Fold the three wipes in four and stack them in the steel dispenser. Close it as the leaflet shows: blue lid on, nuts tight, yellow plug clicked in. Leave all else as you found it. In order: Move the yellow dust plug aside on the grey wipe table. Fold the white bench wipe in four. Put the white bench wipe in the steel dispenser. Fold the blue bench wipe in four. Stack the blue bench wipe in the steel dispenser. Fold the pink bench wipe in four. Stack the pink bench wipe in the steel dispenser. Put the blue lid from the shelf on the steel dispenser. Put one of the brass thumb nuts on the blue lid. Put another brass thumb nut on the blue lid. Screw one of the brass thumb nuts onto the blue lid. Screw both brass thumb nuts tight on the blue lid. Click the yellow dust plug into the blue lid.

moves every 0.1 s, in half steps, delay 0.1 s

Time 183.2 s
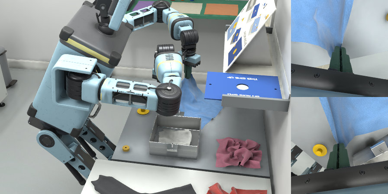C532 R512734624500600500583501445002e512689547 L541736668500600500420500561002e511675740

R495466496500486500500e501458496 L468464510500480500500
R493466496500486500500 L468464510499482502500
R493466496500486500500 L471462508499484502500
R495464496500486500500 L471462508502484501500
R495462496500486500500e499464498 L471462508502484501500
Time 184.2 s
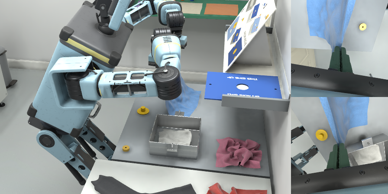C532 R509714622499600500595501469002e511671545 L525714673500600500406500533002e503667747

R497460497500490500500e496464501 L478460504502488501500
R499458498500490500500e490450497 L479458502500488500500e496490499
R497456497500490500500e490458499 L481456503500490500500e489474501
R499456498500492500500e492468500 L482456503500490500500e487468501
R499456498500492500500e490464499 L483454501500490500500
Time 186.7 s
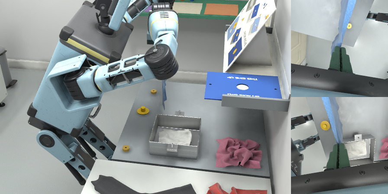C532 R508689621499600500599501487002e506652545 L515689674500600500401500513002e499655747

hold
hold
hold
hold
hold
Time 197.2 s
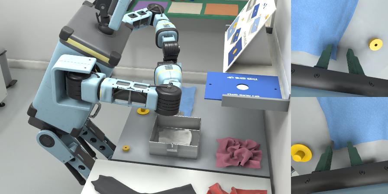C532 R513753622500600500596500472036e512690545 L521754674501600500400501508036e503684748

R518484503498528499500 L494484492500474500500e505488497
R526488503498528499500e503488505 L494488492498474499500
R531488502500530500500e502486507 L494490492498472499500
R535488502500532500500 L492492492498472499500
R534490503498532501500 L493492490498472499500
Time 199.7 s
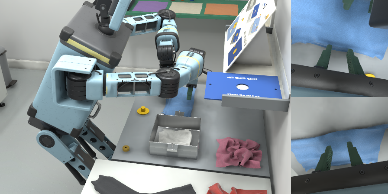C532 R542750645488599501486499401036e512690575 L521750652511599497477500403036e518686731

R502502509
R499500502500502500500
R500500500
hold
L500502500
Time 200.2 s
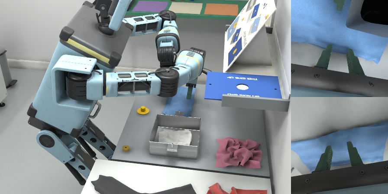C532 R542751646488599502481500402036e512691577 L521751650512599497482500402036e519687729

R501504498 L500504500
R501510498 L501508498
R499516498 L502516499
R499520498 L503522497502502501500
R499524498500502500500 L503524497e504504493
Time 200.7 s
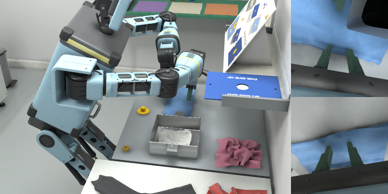C532 R542753646488599502481500402036e512692577 L522753650512599498481500402036e519688728

R499524498 L503522497500502500500
R501518498 L502516499
R501512498 L500512500
hold
hold
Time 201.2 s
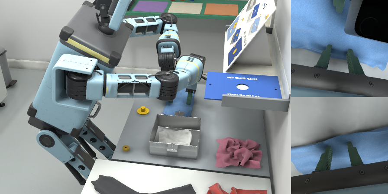C532 R542758645488599502481500402036e511694577 L522758650512599498480500402036e519690727

L502500499
hold
L500500500
R500502500 L498502499
R500506500 L500504500
R500508500 L500506500
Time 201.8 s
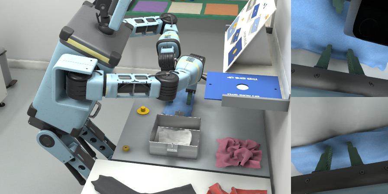C532 R542758645488599502481500402036e511694577 L522758649512599498480500402036e519690727

R500506500 L500506500
R500504500 L500506500
R500504500 L500506500
R500506500 L500506500
R500500500 L500500500
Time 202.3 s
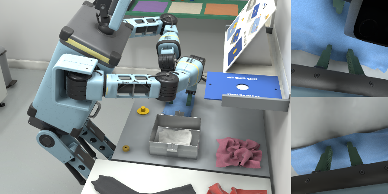C532 R542760645488599502481500402036e511695577 L523760649512599498480500402036e519691727

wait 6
R500502500 L500502500
R500504500 L500504500
R500506500
R500508500500500500490 L500506500500500500490
R498508499500500500490 L500506500500500500490
R498506499500500500490
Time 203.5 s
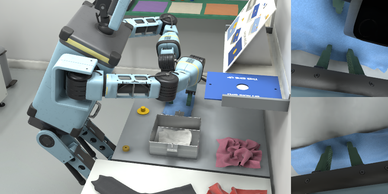C532 R542760645488599502481500402032e511695577 L523760649512599498480500402031e519691727

R500506500 L501506502502500501497
hold
hold
R500506500499500502490 L499506502500500500490
L499506502500500500490
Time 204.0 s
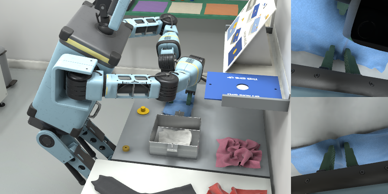C532 R542760645489599502481500402016e511695577 L523760649512599498480501402017e519691727

R500508500500500500497 L499506502500500500497
hold
R501506498500500500495 L502506501500500500494
R500506500499500502495 L502506501501500502494
hold
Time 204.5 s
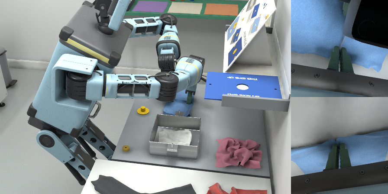C532 R542760645489599503481500402004e511695577 L523760649512599498480500402003e519691727

L499506502500500500500
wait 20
R501508498
hold
R500506500
L501508502
hold
L499506502
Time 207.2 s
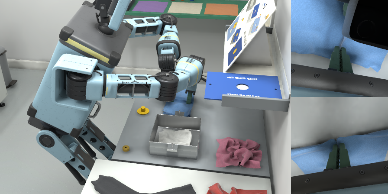C532 R542760646488599503481500402004e511695577 L523760649512599498480500402003e519691727

hold
R501508498
hold
R501506498
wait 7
R500508500
hold
R501506498
L501508502
hold
L499506502
hold
hold
hold
hold
hold
R500508500
hold
hold
R501500498500502500500 L499498502
R499490498 L499488502502502501500
R499472496498504499500 L500472500500504500500
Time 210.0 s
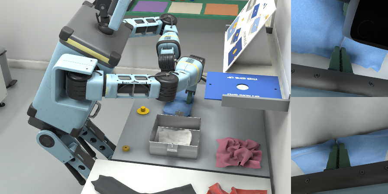C532 R542759645488599503480500402003e511695576 L522759649512599498480500402003e519691727

R497458495498506499495 L498460499500506500500
R495452495500508500500 L498452499500506500500
R494450492500508500500 L496448499500506500500
R492448492500508500500 L495448496500508500500
R491446489500508500500 L495448496500508500500e501466496
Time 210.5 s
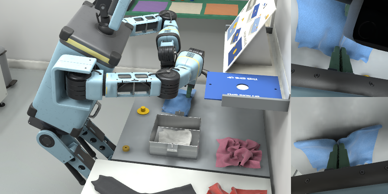C532 R540747644489599503474500403002e513688572 L522747649512599497474500403003e519684728

R489448487500510500500 L493448494500510500500
R488450484500512500500 L490450491502512501500
R486452484499512502500 L488454490501512502500
R484454483499514502500 L487456488499514502500
R481456480500516500500 L485456487500516500500
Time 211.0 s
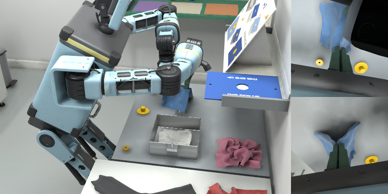C532 R538734640489599504465500406002e513682567 L520734647511599496466501406003e520677727

R477456477500516500500 L481456486500518500500
R472458473500518500500 L479458486500518500500
R471462471500520500500 L478464483500520500500
R469472468500522500500 L478472481500522500500e506476479
R467480468499524502500 L476480481500522500500
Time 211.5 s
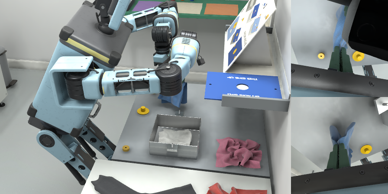C532 R531723634490599506450500414002e513676557 L514723643511599494450500413003e521671723

R466486465499524502500 L477488479499524502500
R466492465498524501500 L477494477497526503500
R465496463497526503500 L478496475497526503500
R465498461497526503500 L478496475497526503500
R464498459497526503500 L477496471497526503500
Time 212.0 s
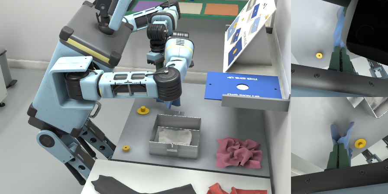C532 R521719623491599507429498430002e511674542 L507719637507599490429498429003e524669716

R462498458496528505500 L478498469497528503500
R462498458496528507500 L480498469496528505500
R464498459496528507500 L480498469496528507500
R466498459496530507500 L480500467496528507500
R464498459496530507500 L483500466496530507500
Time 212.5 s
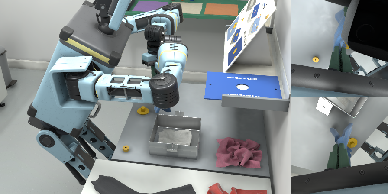C532 R511719613488599507415493449002e508673533 L502719629500599487415493448003e526670710

R464500457495530509500 L485500465495530509500
R464500457497530510500 L483500464495530509500e507506467
R464500459497528510500 L484500462497528510500
R464500459497528510500 L484500460497528510500
R466500457499526510500e468494451 L484500460497526510500
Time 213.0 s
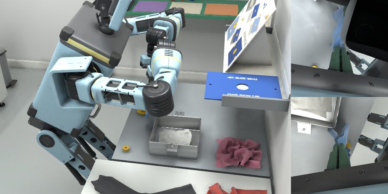C532 R501718601482598508404485475002e502674520 L497719619488598485405484474003e529673701

R469500456499524510500e462474452 L486500461497526510500
R471500456499524510500 L487500459497524510500
R473500455499522510500 L489500457500522508500
R478500454500520508500e445444458 L490502456500518508500
R480500453500516508500e445456458 L492502454500516508500
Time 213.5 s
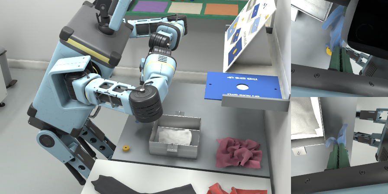C532 R493719589476596512403476498002e491669507 L493719608476596488403475498003e530677688

R483500451500514506500 L492502454500514506500
R485504450500512506500 L493504450500512506500
R484506448498512506500 L494506448500512506500
R485506450498510506500 L494506448499510504500
R486506453500510506500 L495506451499510504500
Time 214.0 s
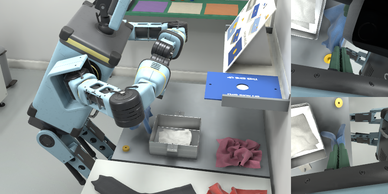C532 R488719574472595516406470512002e474666492 L491720593467594492406468511003e529680670

R490504456501508504500 L496504455501508504500
R493504465499506502500 L498504464501506502500
R496502478499504502500 L500504477499504502500
R498502491 L501502490
R501500498
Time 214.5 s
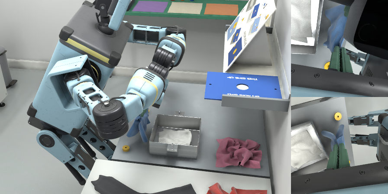C532 R485720565469593518408466518002e465670487 L490721584464593495408465517003e526681662

hold
R502500501500502500500
hold
R500500500
hold
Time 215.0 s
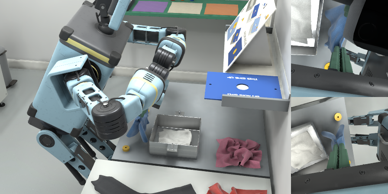C532 R486720565469593518408466519002e465670487 L490721583464593494408466517003e526681662

hold
hold
hold
hold
hold
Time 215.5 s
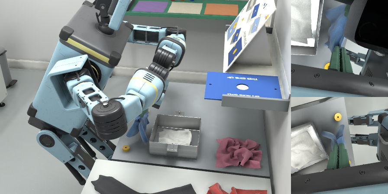C532 R486720565469593518408466519002e465670487 L490721584464593494408466517003e526681662

hold
hold
hold
hold
hold
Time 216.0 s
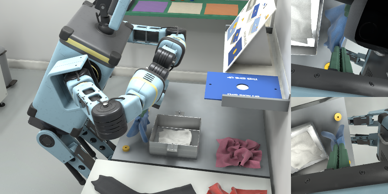C532 R486720565469594518408466519002e465670487 L490721584464593494408466517003e526681662

hold
hold
hold
hold
hold
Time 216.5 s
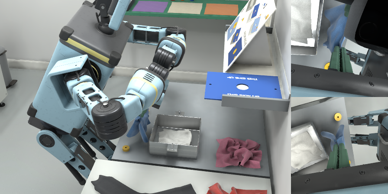C532 R486720565469594518408466519002e465670487 L490721584464593494408466517003e526681662

hold
hold
R506500500 L506500500
R515500498 L513500497501502498500
R524502496 L522502496
R531504494501498498500 L531504494
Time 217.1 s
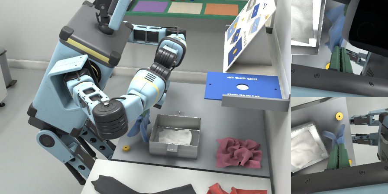C532 R488720564469593518408466519002e466670487 L492721583465593495408466518003e526681662

R535506493 L535504493499500498500e501494502
R537506494499500498500e512496508 L535506493e501492504
R537508494499500496500e512494508 L535508493499500498500
R537510494499500496500 L535510493499500496500
R535514493 L535512495
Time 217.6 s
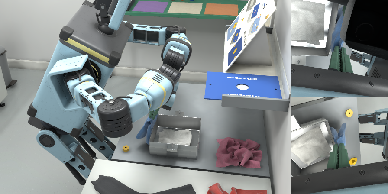C532 R498722563472594518407469518002e469669489 L502723581467594494407468518003e526680662

R533514493499500498500 L533512495499500496500
R533512495499500496500 L533512495499500496500
R533514495500500494500 L531514494499500496500
R531516494500500494500 L531516494500500494500
R529518494500500494500 L529518494498500493500
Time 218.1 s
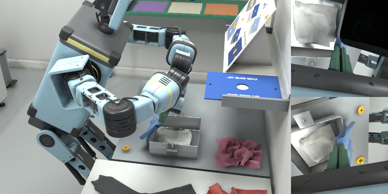C532 R507726561475595517406472518002e472671491 L510726580470595494406472518003e526681661

R529522494498500491500 L529522494498500493500
R529526494498500491500 L529526494498500491500
R526530495498500491500 L527528493498500491500
R526530495498500491500 L527530493498500491500
R526530495498500491500 L526530495498500491500
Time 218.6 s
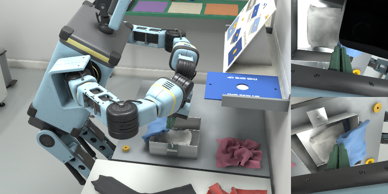C532 R515733559482597516404479518002e474673492 L518733578477597492404479519003e526684660

R526530495498502491500 L526530495499500489500
R524530494498502491500 L524530494498500491500
R523530494498500491500e505502504 L522530496498500491500
R523530494498500491500 L522530496498500491500
R524528496498500491500 L524530496498500491500
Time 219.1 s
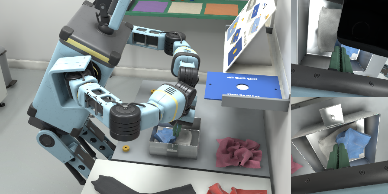C532 R521741558490598515403487519002e476676492 L525741577486599491403488519003e525687659

R522530496498500491500 L524530494498500493500e499506498
R524530496498500493500 L522530496498500493500e499506496
R524530496500500494500 L522530496498500493500e499508496
R522530496499500496500 L524530496499500496500
R522526496499500498500 L523526494
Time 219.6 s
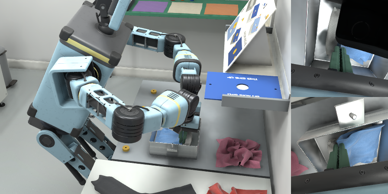C532 R528750557496599513402494519002e479680494 L532751575492599489402494519003e525690658

R522522496499500498500 L522522496
R518516495 L518516497
R511510497 L511510497
L504506499
R500502500
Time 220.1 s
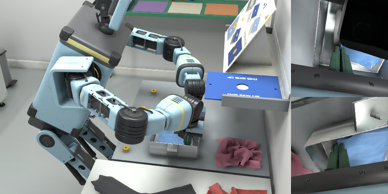C532 R532754556497599513402495519002e481682495 L536754575492599489402495519003e524692656

hold
hold
R502502501
R502504499 L502502501
R502506499 L502504501
R502506499 L502506501500498500500
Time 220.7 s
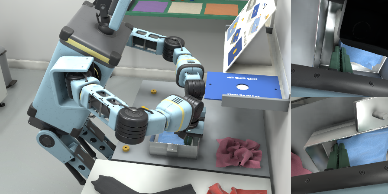C532 R533755556497599513402495519002e481682496 L536755575493599489402495519003e524692656

hold
hold
hold
R502500501500500500510 L502500499500500500504
R504500499500500500514 L502500499498500499513
R504500499 L502500499
